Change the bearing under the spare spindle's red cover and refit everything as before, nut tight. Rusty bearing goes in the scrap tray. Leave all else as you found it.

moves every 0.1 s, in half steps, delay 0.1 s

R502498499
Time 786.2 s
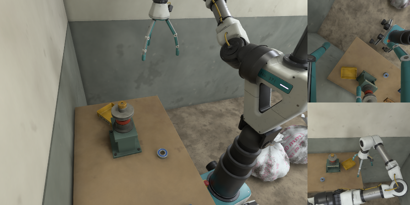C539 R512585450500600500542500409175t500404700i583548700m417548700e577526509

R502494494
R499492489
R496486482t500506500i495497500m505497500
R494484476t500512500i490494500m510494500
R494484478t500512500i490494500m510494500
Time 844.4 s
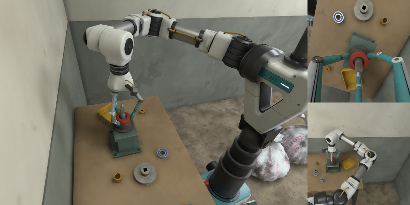C539 R481622378500600500401500484052t500468699i528517699m472516699e507557462

R504490499
R504478499
R504454499m519489495
R502430499
R503410497
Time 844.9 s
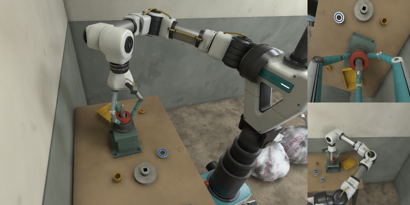C539 R481620378500600500401500484051t500469699i528516699m472516699e507556462

R502400499
R508400502
R512402507
R533418523
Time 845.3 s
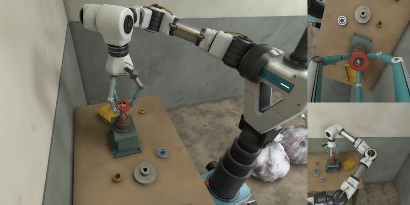C539 R481605378500600500401500484051t500469699i528516699m472516699e507551461

R560442547e526486550
R585472570e539498579
R601496587
R602524589
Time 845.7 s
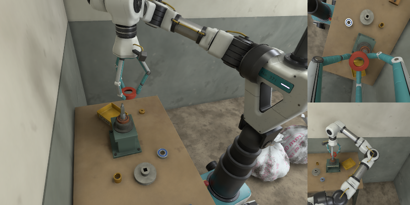C539 R488595384500600500401500484051t500469699i528516699m472516699e511548466

R596552583
R585580570
R570604556
R555620542e547552566
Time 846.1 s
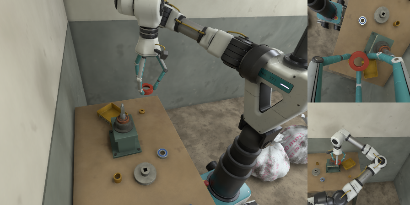C539 R504602398499600500401499484051t500469699i528516699m472516699e519553482

R541630532e541548554
R529636522e534544542
R521638514
R514640510
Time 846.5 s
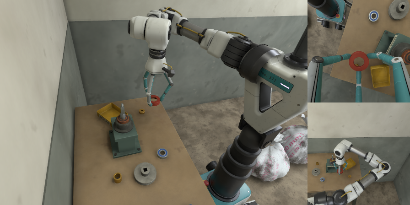C539 R511623405500600500401500484051t500469699i528516699m472516699e525561491

R511640505
R507626504
R504604499m520490495
R502574499
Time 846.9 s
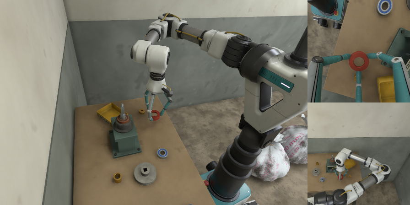C539 R513646406500600501401500484051t500469699i528516699m472516699e526568493

R502548499
R502526499
hold
hold
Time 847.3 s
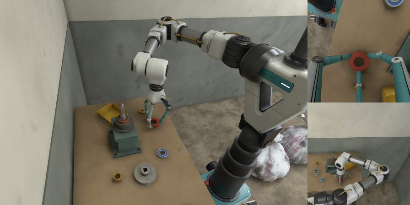C539 R513657406500600500401500484051t500469698i528516699m473517699e526571493

hold
hold
R502500501500496500500t500507499i489494498m510495498
R502498501500494500500t500499500i500500501m500500501
R502498501500498500500i501500500m499500500
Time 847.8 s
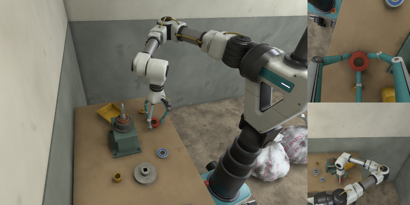C539 R513657406500600500401500483052t500468699i529516699m473517699e526571493

R502498499500502500500t500499500i501501500m499501500
R502496499500506500500t500498500i501501499m499501499
R502488499t500497500i502501500m498501500
R502470499t500493500i505503500m494503500
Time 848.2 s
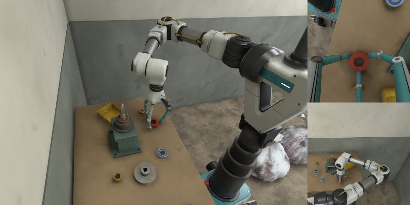C539 R513657406500600500401500484057t500466699i531518699m471518699e526571493

R502446499t500499500i500500501m499500500e507480506
R502410499500504500500i499499500m500499500
R502380499500508500500t500502501
R499360496500514500500i499500500
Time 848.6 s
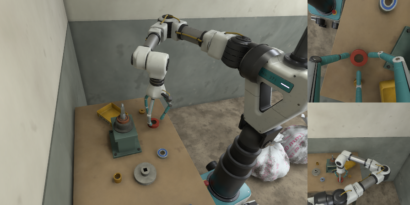C539 R512647406500600500401500486060t500464699i532518700m468518699e526569493

R496352491500516500500
R490352485502518501500
R481352478502518501500
R471356469502518499500e471448461
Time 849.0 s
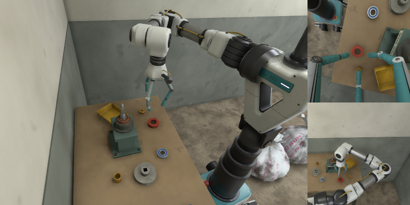C539 R511624405500600500400499495060t500463700i531518700m469518699e526563492

R459364460501518498500e466444450
R442380445500518500500e460440433
R427400431500518500500
R411430416499518502500
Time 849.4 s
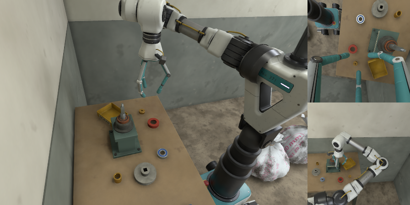C539 R504602398500600500400500505060t500463700i531518700m469518699e520554484

R402460408500518500500
R402490408499518502500
R413516417501516502500
R437554442
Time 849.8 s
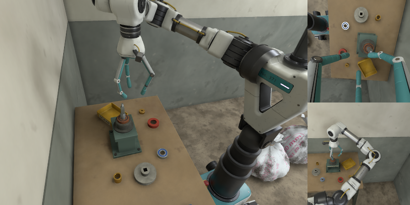C539 R488596384501600500401501515060t500463700i531518700m469518699e511548468

R466590466e484530481
R487618486e494542507
R499624498t500503500i497498500m502499501
R502606499t500505500i496498500m504498501
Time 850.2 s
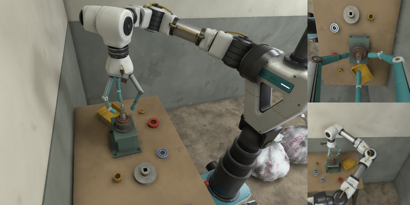C539 R481611378500600501402500518060t500464700i531518700m469518699e507551461

R502578499t500504499i496497499m504498499
R502542499t500515496i482489495m518490495
Rt500501500i500499500m501500500
Rt500497502i504502502m496502502
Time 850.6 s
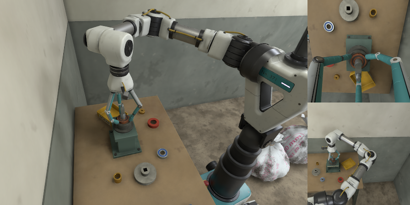C539 R481623378500600500402500518042t500472698i523513698m477514698e507557462

Rt500496502i505503502m495502502
Ri505503502m495502502
Rm495502502
R502502501i505503502m494502502
R502498501i506503502
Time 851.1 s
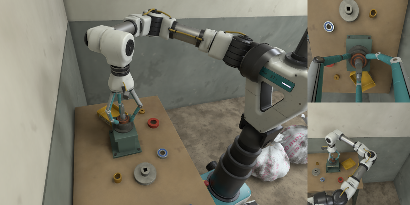C539 R481623378499600500402499518047t500468700i525515699m475515699e507557462

R502496501m494502501
Ri499499499m493503501
Rt500504500i495497499m503498500
R504496499t500506500i494497499m510495500
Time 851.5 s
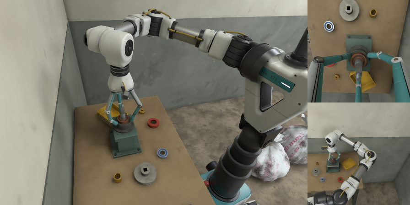C539 R481623378500600500402500518055t500468700i529517700m469517700e507557462

Rt500506499i495497499m511494499
Rt500501499i499499499m506497499
Rt500509497i489494497m512494496
Rt500509498i490494498m511494497
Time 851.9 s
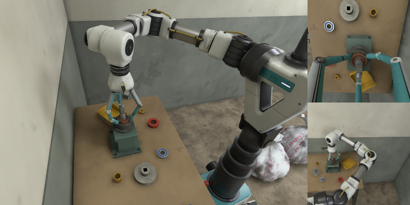C539 R481623378500600500402500518045t500472699i526515699m475514700e507557462

Ri490495498m511494497
Rt500509498i490494497m512493496
Rt500510498i488493497m512493497
Rt500511497i487492496m513492496
Rt500513497i485491496m514492496
Rt500514496i484490495m516491495
Rt500515496i483489495m517490495
R502496499t500516496i481488494m518489494
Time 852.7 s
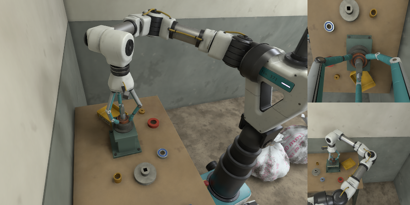C539 R481623378500600500402500518041t500474699i524514699m477513699e507557462

R501492498i480487493m520488493
R501488498t500518495i478487493m521488493
R502482499t500519494i477486492m522487492
R502478499t500520494i476486492m524487492
R502474499t500521494i475485491m525486491
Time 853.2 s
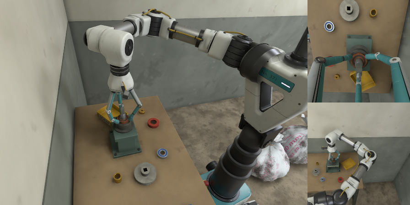C539 R481622378500600501402500518040t500474699i524513699m477513699e507557462

R502468499t500522493i473484490m526485490
R502462499t500523493i472483489m527484490
R502444499t500524492i470482488m529484489
R502428499t500526492i469482488m530483488
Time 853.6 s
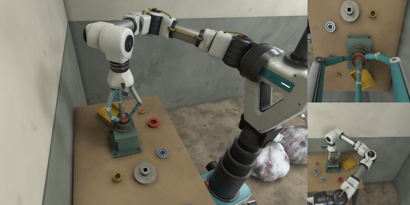C539 R481619378500600501402500518040t500474699i524513699m478513699e507556462

R502408499t500527491i468481487m531482487
R502394499t500527491i466480486m532481487
R497390510t500528491i465479485m533480486e507460496
R490402530500500500500t500529490i463478484m535479485e513466512
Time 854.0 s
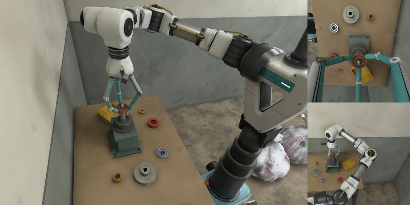C539 R481607378500600500402500518039t500475698i524513699m478513699e507551461

R477432562t500530490i462477483m536478484e521480537
R460466595t500531489i461477482m537478483
R450488619i460476481m539477482
R445500630t500532488i458475480m540476481
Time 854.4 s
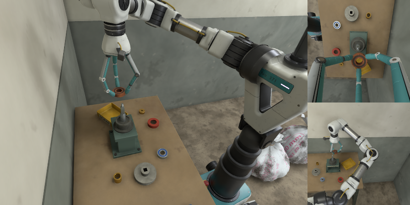C539 R477594386500600500402500518039t500475698i524514699m478513699e510547465

R446518626t500533488i457474479m541476480
R451546613t500534487i456474478m542475479
R463580594t500535487i455473477m543474478
R471608569t500536486i453472476m545473477e530546551
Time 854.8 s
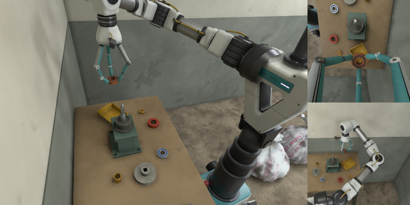C539 R468596407500600500402500518039t500476698i524514699m478513699e515551477

R481626547e522542541
R490634528
R496638515
R500638508
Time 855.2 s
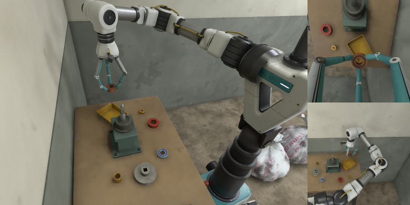C539 R463616416500600500402500518039t500476698i524514699m478513699e519558484

R501624502
R504600499
R504566499
hold
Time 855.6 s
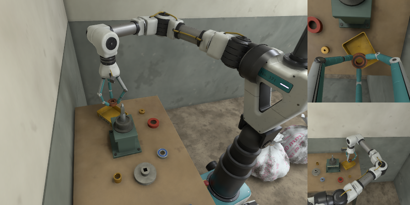C539 R463637418500600500402500518039t500476698i524514699m478513699e520565486

R502510499
hold
hold
hold
hold
